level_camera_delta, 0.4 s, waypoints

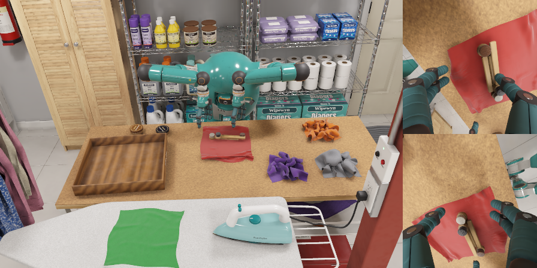R -43 1026 1555, -3 99 -11, 42 11 90, 83, tips 0 -55 146, 12 46 147, -12 45 146. L 135 1026 1544, -3 99 -11, -45 -11 -88, 85, tips 0 55 146, 12 -47 147, -12 -47 147. Base. Camera 1102, -3 58 81, 100 5 0

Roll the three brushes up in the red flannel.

R500496513507531497470t500515500i500482500m500485500 L515495509508527496470t500486500i500518500m500518500 B500500500
